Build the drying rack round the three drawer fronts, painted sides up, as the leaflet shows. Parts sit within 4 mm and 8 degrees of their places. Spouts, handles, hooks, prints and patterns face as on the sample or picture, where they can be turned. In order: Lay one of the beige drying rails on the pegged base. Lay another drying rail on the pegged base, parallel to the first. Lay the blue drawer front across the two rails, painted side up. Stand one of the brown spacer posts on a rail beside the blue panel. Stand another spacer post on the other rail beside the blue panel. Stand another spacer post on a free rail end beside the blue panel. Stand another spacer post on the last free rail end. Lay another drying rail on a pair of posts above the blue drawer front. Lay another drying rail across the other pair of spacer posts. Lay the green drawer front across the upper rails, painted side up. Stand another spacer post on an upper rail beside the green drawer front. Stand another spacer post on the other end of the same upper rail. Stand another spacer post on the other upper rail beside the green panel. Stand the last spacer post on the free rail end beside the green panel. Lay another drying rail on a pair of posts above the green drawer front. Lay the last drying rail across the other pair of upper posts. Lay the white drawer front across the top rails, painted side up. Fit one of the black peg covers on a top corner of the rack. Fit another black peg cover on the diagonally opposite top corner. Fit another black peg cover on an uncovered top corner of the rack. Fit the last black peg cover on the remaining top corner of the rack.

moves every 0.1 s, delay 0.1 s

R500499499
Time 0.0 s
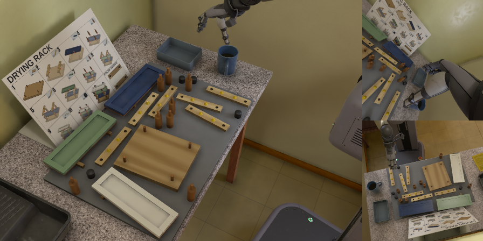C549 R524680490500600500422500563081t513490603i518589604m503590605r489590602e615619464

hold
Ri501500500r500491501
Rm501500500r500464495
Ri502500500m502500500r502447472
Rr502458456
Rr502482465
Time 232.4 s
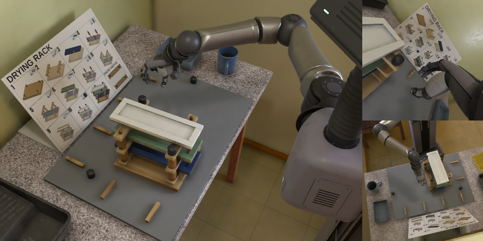C549 R481714475498600501408498540037t512514604i520564605m505564605r491533555e579666476

R535532553
R535531553500498500500
R535532553500498500500
R535531553500498499500
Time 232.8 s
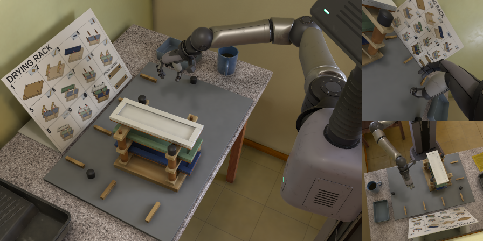C549 R493724492499600500407499537037t512514604i520564605m505564605r491533555e589668476

R535531553500498499500
R534531553501498499500
R533531552501498499500
R530532546501498499500
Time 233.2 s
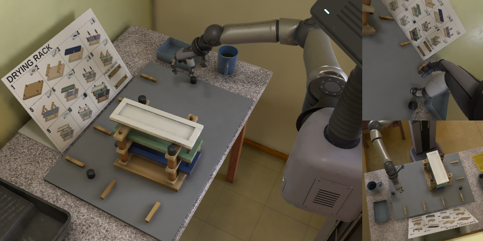C549 R504735509499600499406500535037t512514604i520564605m505564605r491533555e592669476

R524532537
R516529523
R508525512501499500500
R503516504
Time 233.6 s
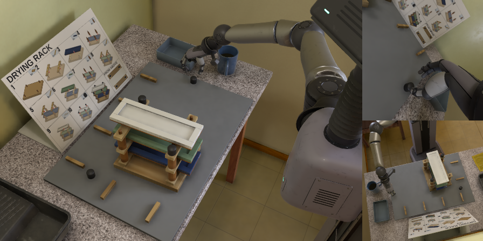C549 R513745522500600500406500533037t512514604i520564605m505564605r491533555e590671476

hold
hold
hold
hold
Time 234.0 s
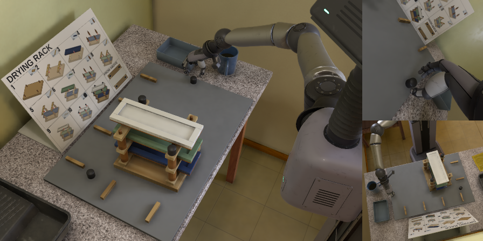C549 R513750524500600500405500532037t512514604i520564605m505564605r491533555e588673476

R500506498
R499513499
R500518499e493511499
R500519499
R500513499
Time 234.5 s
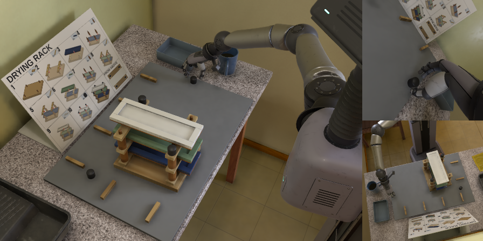C549 R513753524500600500405500532037t512514604i520564605m505564605r491533555e586674476

R500507499
hold
hold
hold
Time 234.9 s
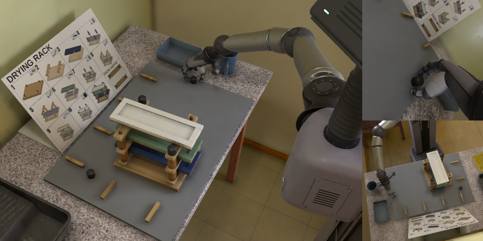C549 R513756524500600500405500532037t512514604i520564605m505564605r491533555e585676476

Rt500504500i499496500m500496500
Rt500505500i499495500m500495500
Rt500505500i500495500m500495500
Rt500504500i500495500m500495500
Rt500504500i500495500m500495500
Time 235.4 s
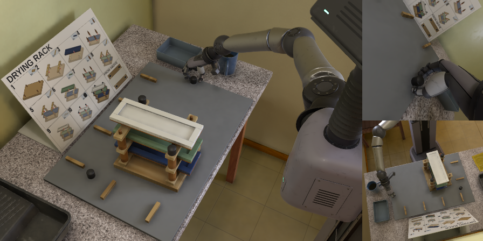C549 R513756524500600500405500532028t512519604i520559605m505559605r491533555e585676476

Rt500504500i500495500m500495500
Rt500504500i500495500m500495500
Rt500499500i500494500m500499500
Rt501508498i499496499m500496498
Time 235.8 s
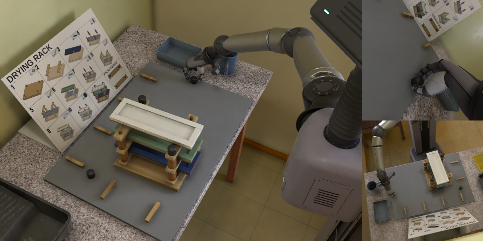C549 R513756524500600500405500532021t513521605i520554606m505554606r491533555e585676476

Rt502518494i499493497m499493496r500500498
R500498499t502519494
R500491498t501517495r500500497
R499482496i498492497m500492497
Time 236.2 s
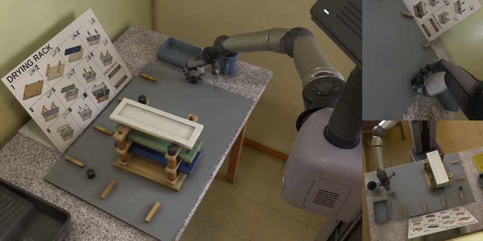C549 R513756524500600500405500532017t513524604i520553605m505554605r491534554e585676476

R493470487i498491497r500500498
R487461476500499500500t501516495m500491497r500500498
R479458463500498500500
R474459455500498501500t501518495i499491497r500501498
